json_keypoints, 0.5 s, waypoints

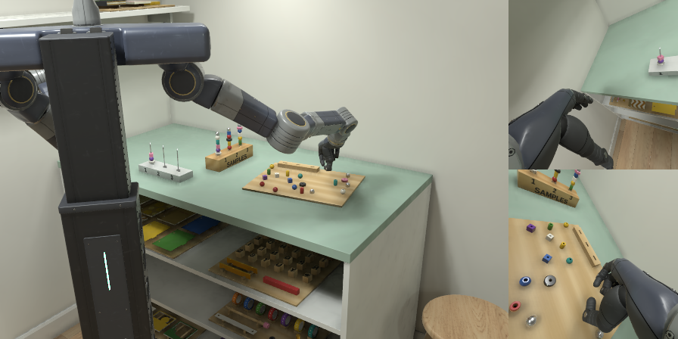R 354 -679 65, 4 1 -100, 100 -1 4, 11, tips 17 29 106, 17 65 108, 7 43 74, -10 40 66, -22 39 60. L 495 181 218, 0 0 -100, -100 0 0, 96, tips 15 12 123, 21 -106 124, 4 -106 125, -13 -107 122, -28 -104 102. Base. Camera -1185 -183 683, 92 -15 -36, -17 -99 -2
{"right": {"points": [349.3, -679.9, 185.1, 338.6, -678.6, 64.6, 369.1, -678.8, 65.7], "thumb": [17.4, 28.6, 106.2], "index": [17.4, 65.1, 107.8], "middle": [6.6, 43.3, 74.4], "ring": [-9.7, 39.7, 66.2], "little": [-21.6, 39.1, 59.9]}, "left": {"points": [495.6, 181.3, 338.1, 437.3, 181.5, 218.3, 553.3, 181.4, 218.0], "thumb": [15.0, 12.0, 123.1], "index": [21.1, -105.7, 124.2], "middle": [4.0, -106.2, 125.3], "ring": [-12.5, -106.9, 121.5], "little": [-28.1, -104.4, 102.2]}, "base": [0.0, 0.0, 0.000]}

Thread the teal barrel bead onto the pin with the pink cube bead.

{"right": {"points": [330.0, -719.3, 174.6, 319.0, -718.7, 54.2, 349.6, -719.0, 55.3], "index": [17.3, 65.0, 107.8], "middle": [6.6, 43.4, 74.6], "little": [-21.4, 39.1, 60.0]}, "left": {"points": [495.4, 181.5, 338.3, 437.2, 181.6, 218.4, 553.2, 181.5, 218.3]}, "base": [-0.1, 0.1, 0.000]}
